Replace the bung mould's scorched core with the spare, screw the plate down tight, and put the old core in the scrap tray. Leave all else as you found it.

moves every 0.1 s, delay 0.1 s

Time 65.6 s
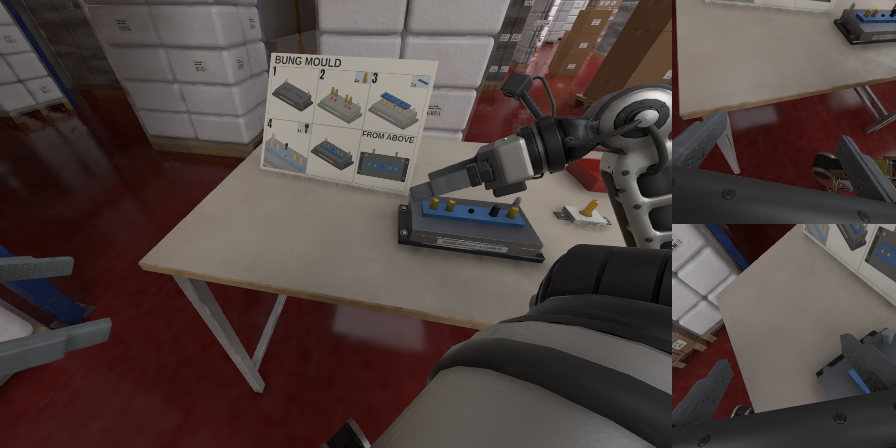C541 R534553334422556529551528582110e603575277 L435557286549560563579501439110e389569198 E463541

B490500489
B477501475
B462501460
R502499498 L502499499 B450502448
B443503439
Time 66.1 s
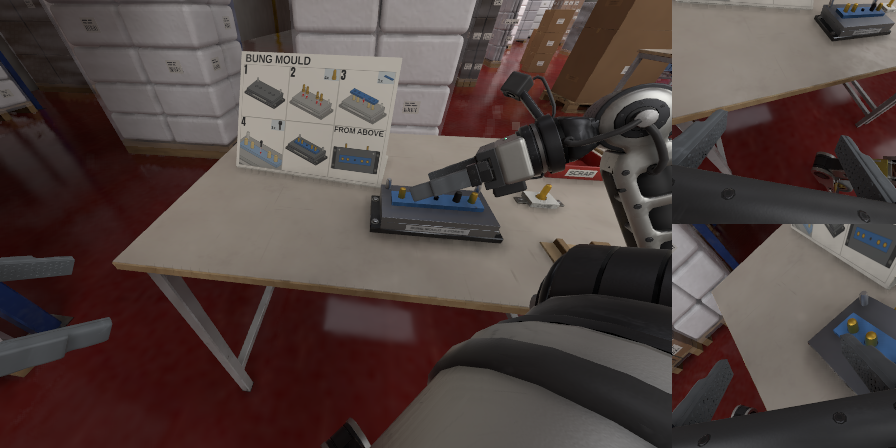C541 R534553334422556529551528582110e603575276 L435557287549560563579500439110e389569198 E463541

R501500499 B440504436
B442503438
R500500500 B448503444
B457502454
B470501467
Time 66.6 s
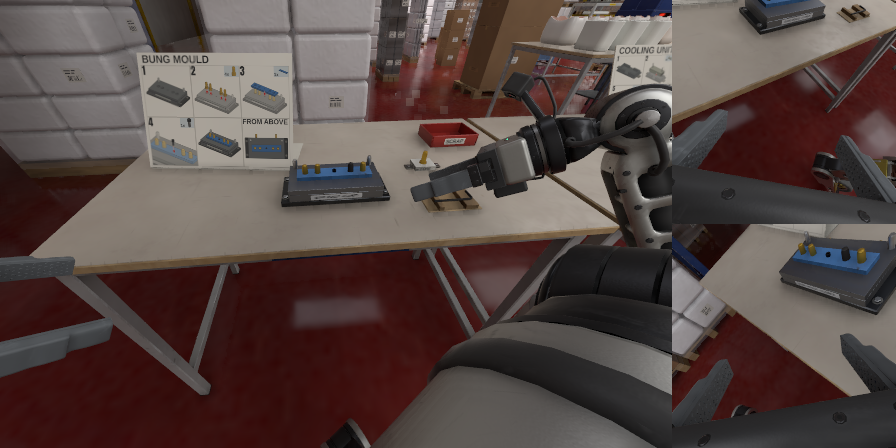C541 R534553334422556529551528582110e603575277 L435557287548560563579501439110e389569199 E463541

B485500483
R498501502 L498501501 B498500492
B505500488
B508500475
B511500462
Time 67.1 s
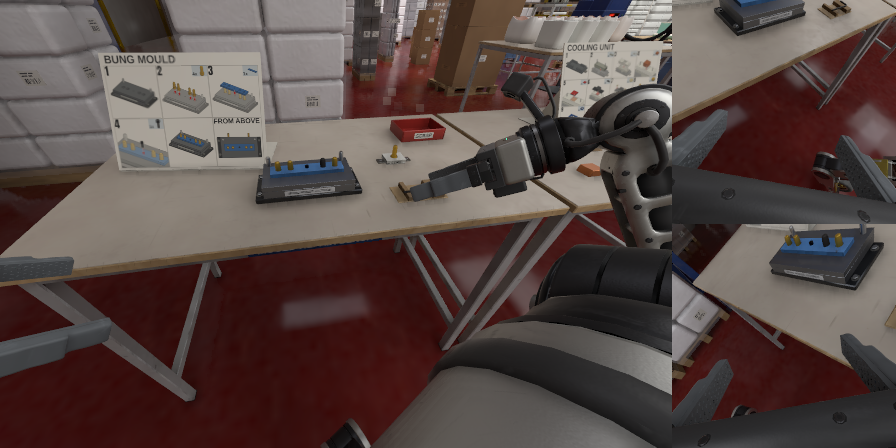C541 R534553334422556529551528582110e603575277 L435557286549560563579501439110e389569198 E463541

L501500501 B514499451
R500500500 B517499441
R501500500 B519499433
B520499427
B521498424
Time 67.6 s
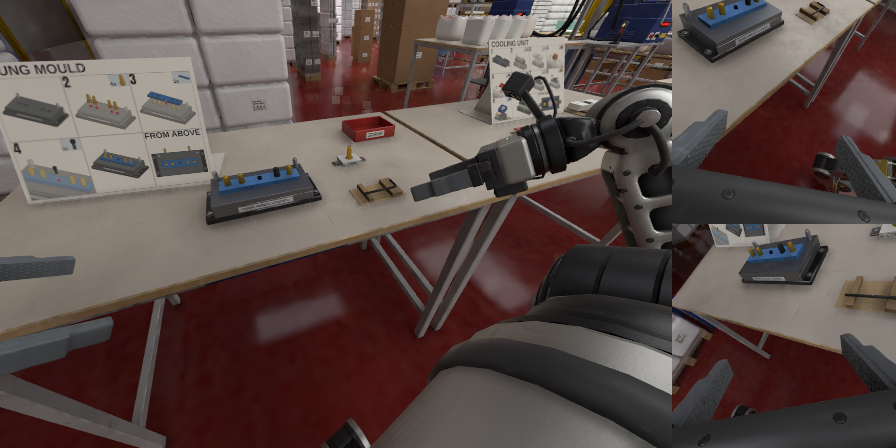C541 R534553334422556529551528582110e603575276 L435557287549560563579500439110e389569199 E463541

B522498423
B522498424
B521499428
B519499434
B517499441
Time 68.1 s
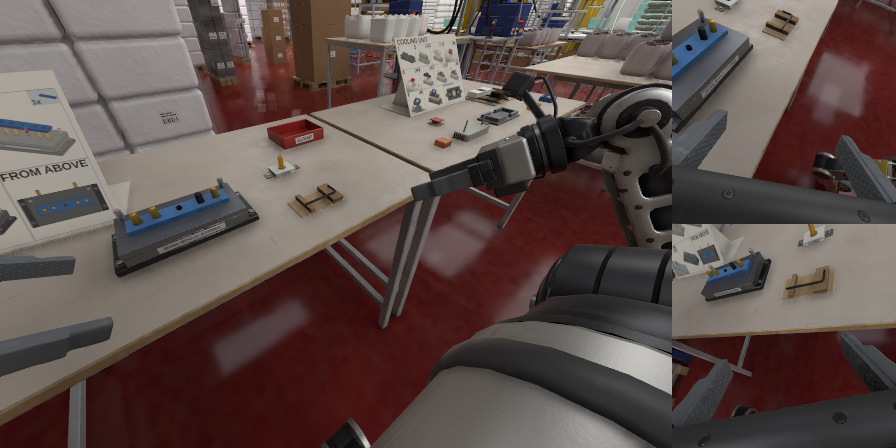C541 R534553334422556529551528582110e603575276 L435557287549560563579500439110e389569199 E463541

B514499450
B511500461
B507500474
R499500500 B504500487
R499500500 L499500499
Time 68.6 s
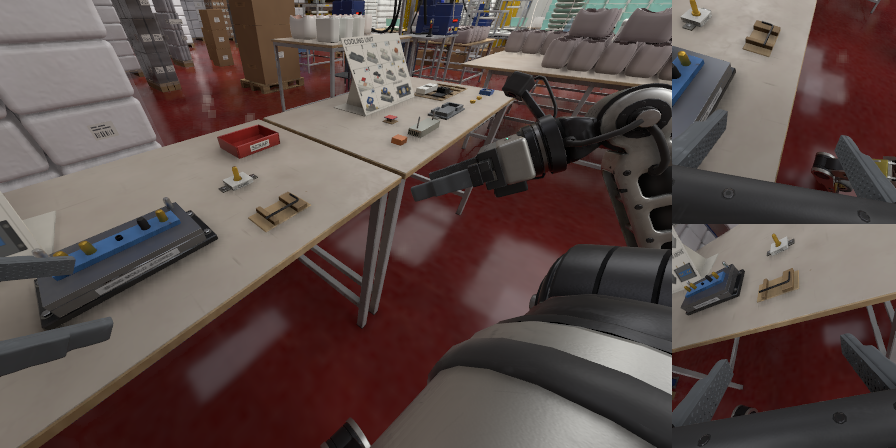C541 R534553334422556529551528582110e603575276 L435557287549560563579500439110e389569199 E463541

R499500500 L499500499
hold
hold
hold
E510495
E535484
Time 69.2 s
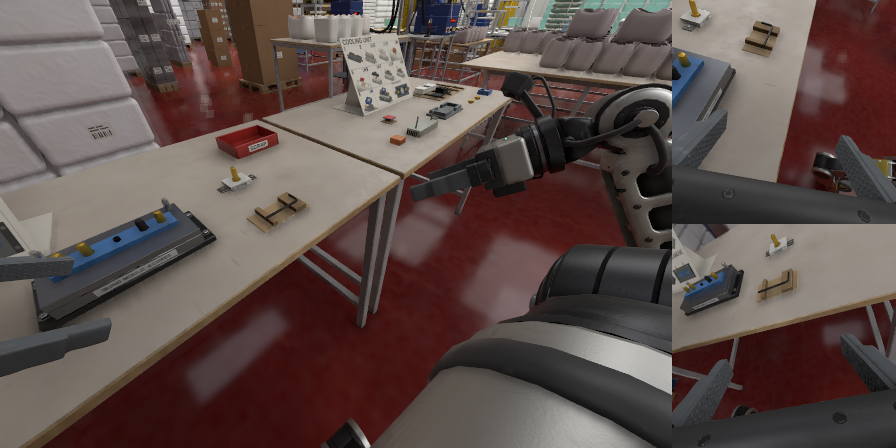C541 R534553334422556529551528582110e603575277 L435557287549560563579501439110e389569198 E463541

E568469
E594457
E603453
E590459
E560473
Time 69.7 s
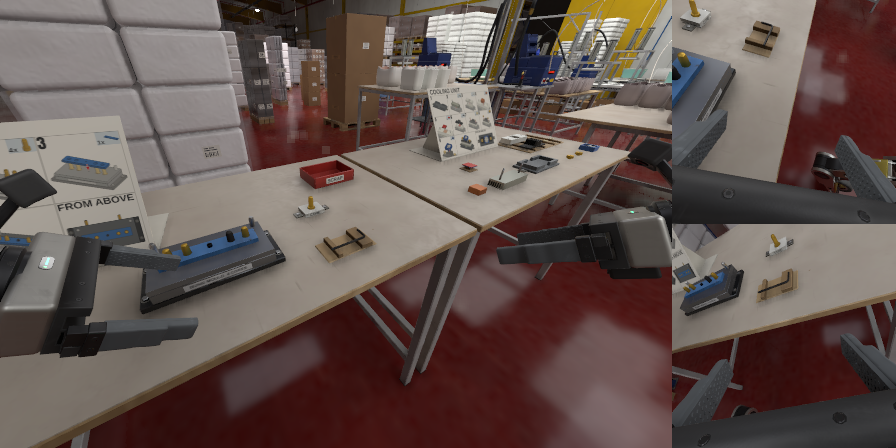C531 R571557312440556557578528556110e614579232 L462561306569560540549501413110e386573242 E486531

hold
hold
hold
hold
hold
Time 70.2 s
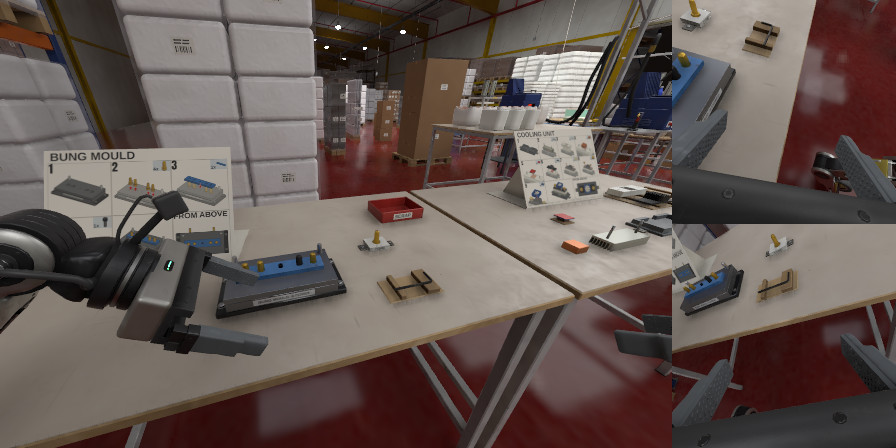C527 R583558300449556565586528543110e613580214 L474562311575560529535501407110e389574259 E495527

hold
R490495505501496503497 L500502506504506506496
R480490510502493507500 L501503513508513513489
R471485516503490509495 L502505520510519519500
R465482518504487511490 L501506523512522523493
R462481519505486512500 L500506524513525523500
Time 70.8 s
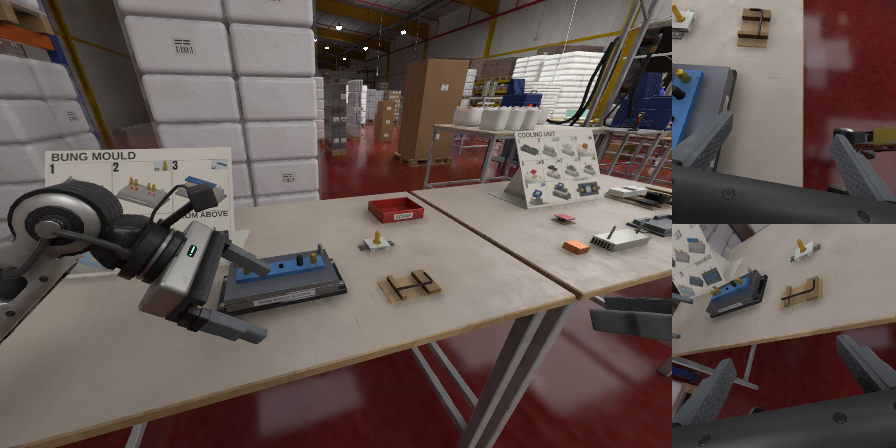C527 R572553305434546559575536556097e617577222 L475564318563575520508520402092e395568272 E495527

R462481519504487512494 L499505525512527522491
R462482520504488511500 L499505525511529522500
R462483520504488510494 L499505526510530521491e522470527
R462484520504488509500e514471528 L499504526508531520500e518463523
R463485520504489508493 L499503525506531519490e517459519
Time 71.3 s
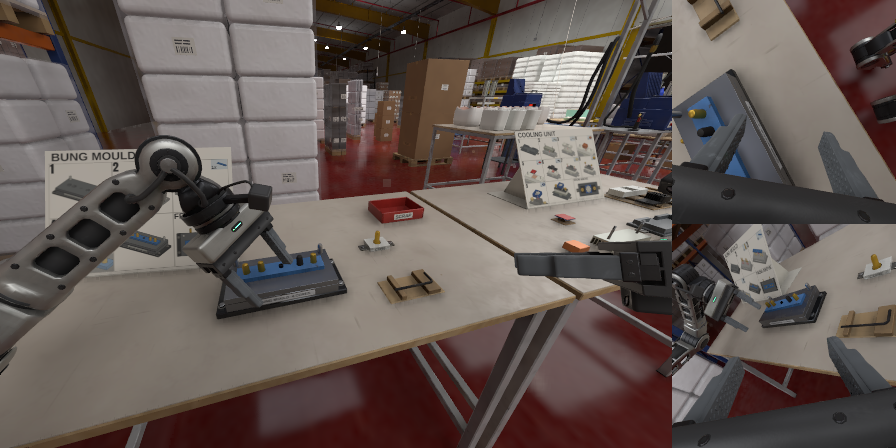C527 R551543316414528543551544574085e624566237 L474567332537593508447528420074e406552287 E495527

R466488519503491507500 L498502523505529516500e517463515
R469490517503492506500e510450524 L498502522504527513500e519469514
R474492514503493504491e509431517 L498502519502523511487e519477510
R483496513502497502500e503424511 L499501514501518508500e517488509
R488498513e496437510 L499500511501514505500e512491506
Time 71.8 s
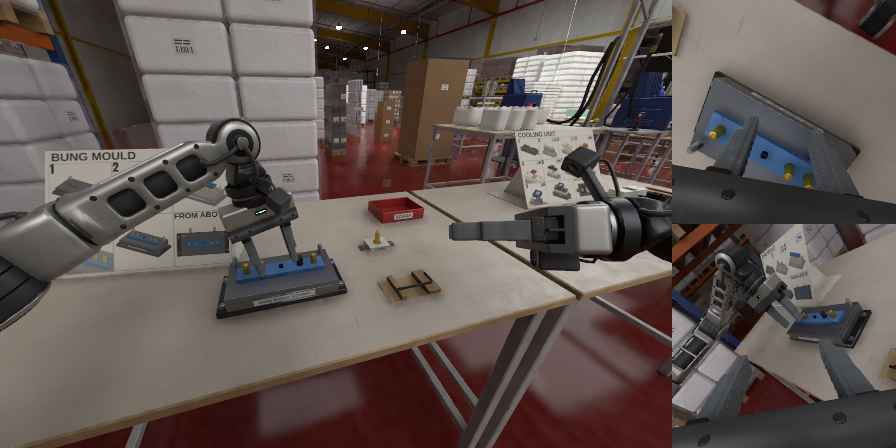C527 R536539324407519532537544582069e629535248 L473568342516599500412514454051e417538294 E495527

R487499511501500501500e493458514 L499500510501513504500e511488503
R487498510502499501500e492473516 L499501510501513504500e511487503
R486499510502498501490e491479518 L499501511501514505482
R479501516501499499500e487478526 L497500517501521506500
R471504522501500496489 L496500524501529507491
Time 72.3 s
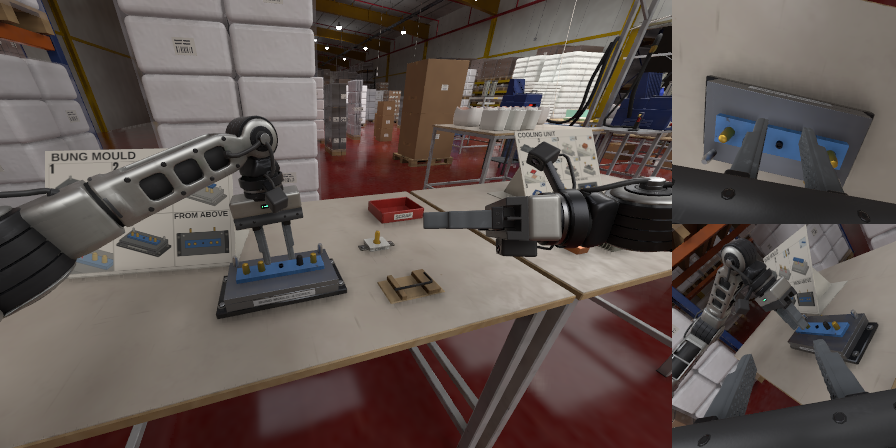C527 R528538330406518530535543583059e624518258 L472568349507600497402506482033e424532296 E495527

R468511527502504492500 L496499523502527506500
R470517528502509488489 L497499516503519504500
R477523526502513485500 L498499508503510502500
R484527523502517482493
R492529520502519481500 L500500500501501500500
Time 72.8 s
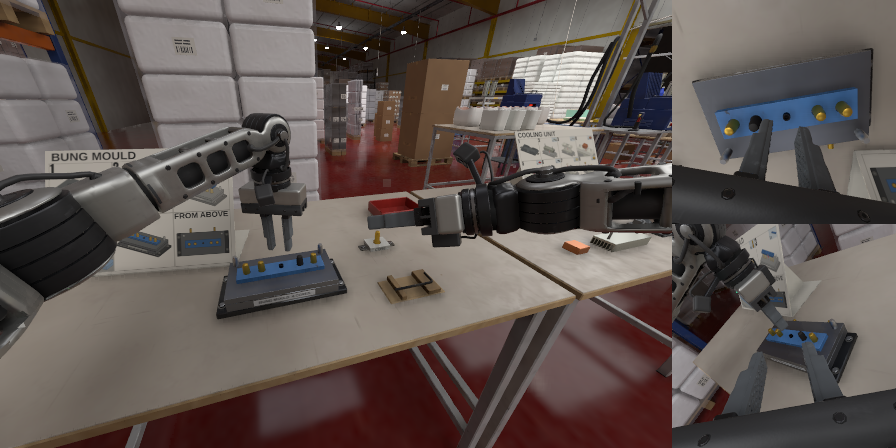C527 R513549344420538546558530576030e609503274 L471568356500600500401500512024e432529298 E495527

R498528517502520481493
R502527513502520482500
R505525512502520483500e463481515
R505520508502516486500e479499516
R505516504501511490500e491507514
